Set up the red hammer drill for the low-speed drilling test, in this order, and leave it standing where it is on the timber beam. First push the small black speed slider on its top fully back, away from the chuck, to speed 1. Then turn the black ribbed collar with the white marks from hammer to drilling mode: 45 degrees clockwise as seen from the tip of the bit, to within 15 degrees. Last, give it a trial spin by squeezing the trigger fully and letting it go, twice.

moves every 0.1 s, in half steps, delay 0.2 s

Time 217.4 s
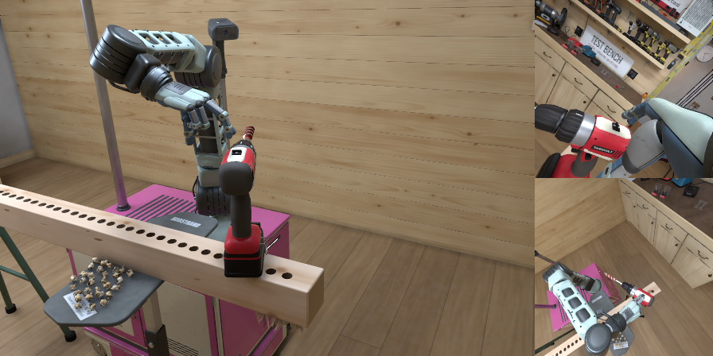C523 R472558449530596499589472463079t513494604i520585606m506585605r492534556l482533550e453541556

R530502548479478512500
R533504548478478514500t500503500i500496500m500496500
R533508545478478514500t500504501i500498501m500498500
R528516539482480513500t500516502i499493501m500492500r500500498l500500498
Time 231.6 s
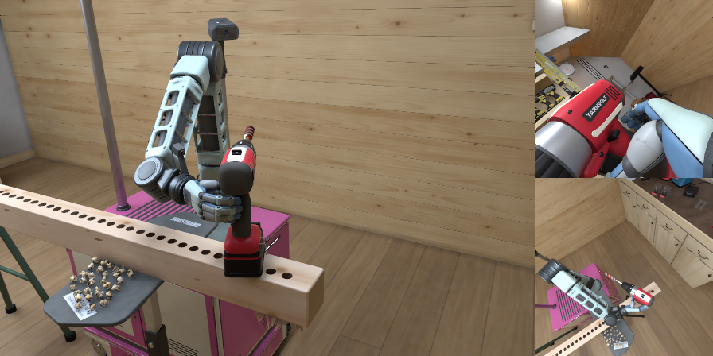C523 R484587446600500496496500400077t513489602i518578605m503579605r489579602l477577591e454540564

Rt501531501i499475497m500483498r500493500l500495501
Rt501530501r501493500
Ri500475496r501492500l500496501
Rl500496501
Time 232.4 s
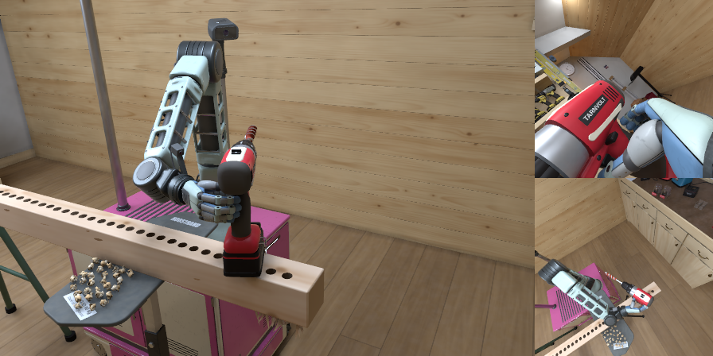C523 R483587445600500496496500400064t512497605i518573605m503574605r490575602l477573592e454540563

hold
hold
hold
hold
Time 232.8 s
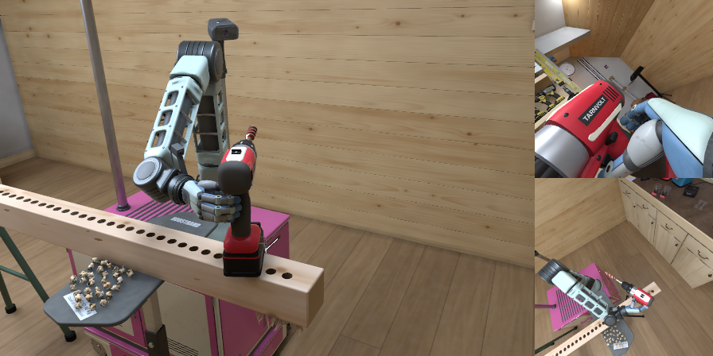C523 R483587445600500496496500400064t512497605i518573605m503574605r490575602l477573592e454540564

hold
Rt502532500i499478497m500487498l500498500
hold
hold
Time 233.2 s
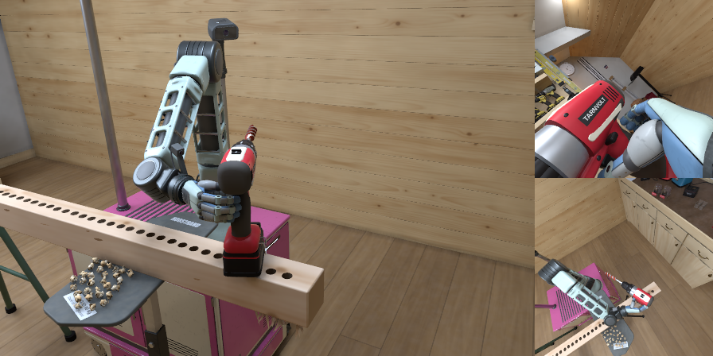C523 R483587445600500496496500400064t512497605i518573605m503574605r490575602l477573592e454540564

Rl500496501
hold
hold
Rt501519502i499486499m500492499r500496500l500498500
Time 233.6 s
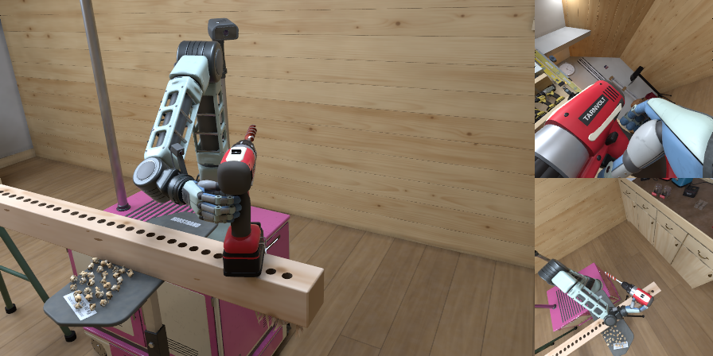C523 R483587445600500496496500400064t512497605i518573605m503574605r490575602l477573592e454540564

Rt500503501i500498500m500499500r500499500l500499500
Rt500499500i500501500m500501500r500501500l500501500
Rt500499500i500502500m500502500r500503500l500503500
R504496505t500501500i500502500m500502500r500503500l500504499
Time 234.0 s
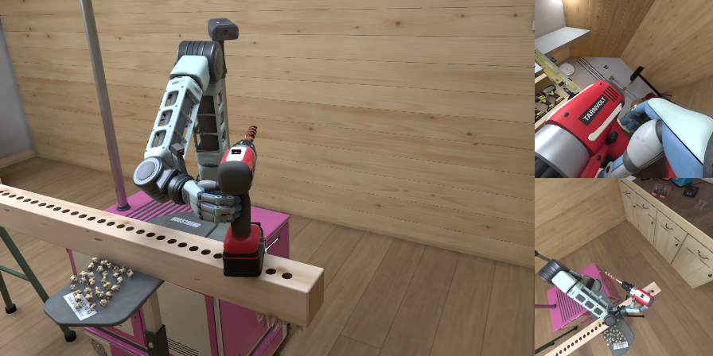C523 R483587445600500496496500400066t512495605i518574605m503575605r489575602l477573592e454540564

Rt500500499i500507500m500507500r500508500l500504499
Rt500491495i500520495m500517498r500516497l500514493
Rt502487492m500518496l498515492
Rt500489493i500510496m500511496r500510497l500510494
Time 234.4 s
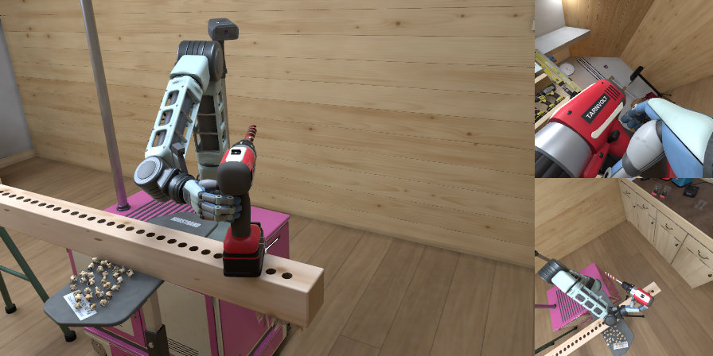C523 R484587446600500496496500400078t512488603i518579605m503580605r489581602l477577591e454540564

Rt500499499m500503498r500504499
R497498503t501504503l500503498
R488498502t501506504
R474498504t499504502
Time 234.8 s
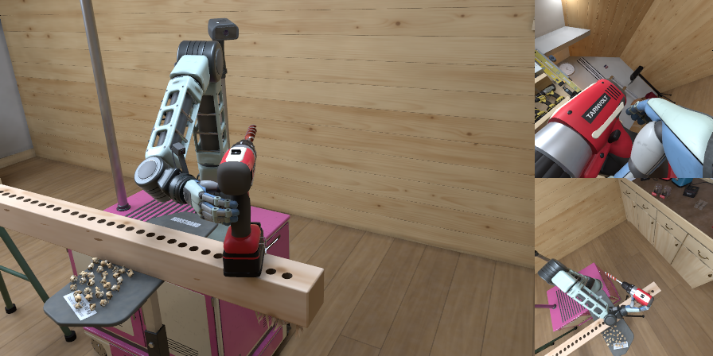C523 R484587446600500496496500400080t513477596i518596601m503596602r489596599l477589585e454540564

R457496505t501502501l499503498
R441492505t499501500
R426486505l500501499
R417482507t499500500
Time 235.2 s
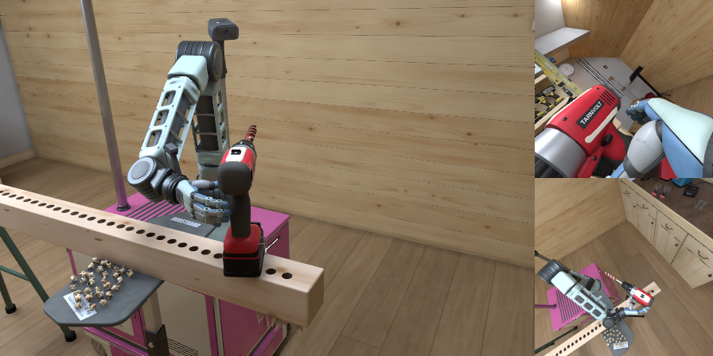C523 R479587446600500496496500400080t513483600i518596600m503596602r489596599l476593583e453540563

R417480507
R429480505
R449484504
R470490505
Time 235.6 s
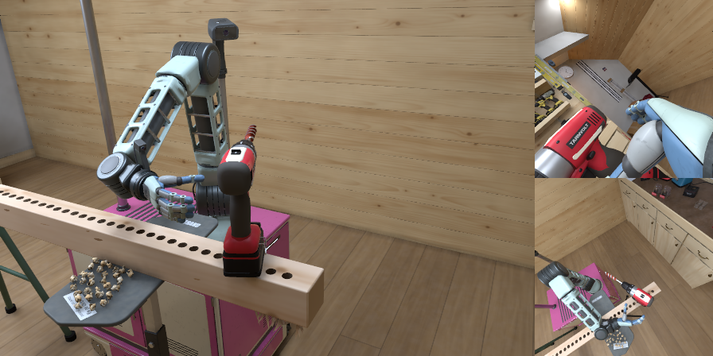C523 R462584447600500496496500400080t513483600i518596600m503596602r489596599l476593582e450540562

R487494503
hold
hold
R500498503
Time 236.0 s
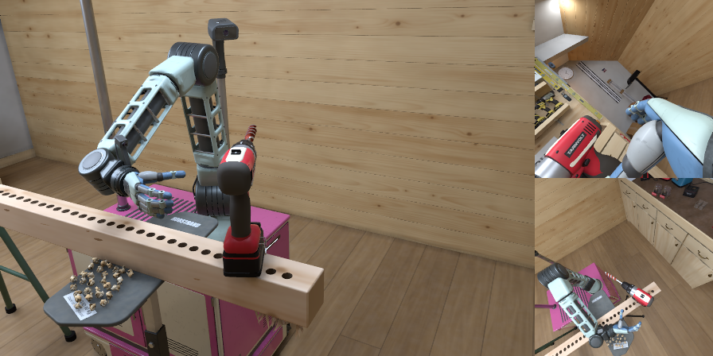C523 R454582447600500496496500400080t512483600i518596600m503596602r489596599l476594582e449540560

hold
hold
hold
hold
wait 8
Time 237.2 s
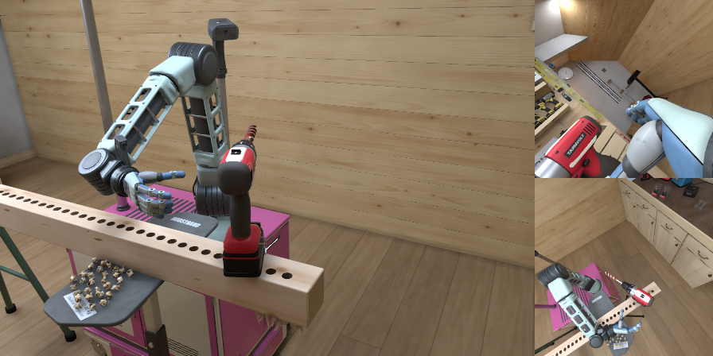C523 R454582447600500496496500400080t512483600i518596600m503596602r489596599l476594582e449540560

hold
hold
hold
hold
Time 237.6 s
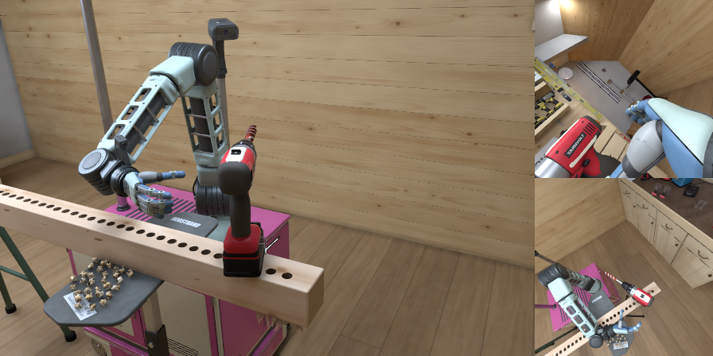C523 R454582447600500496496500400080t512483600i518596600m503596602r489596599l476594582e449540560

done
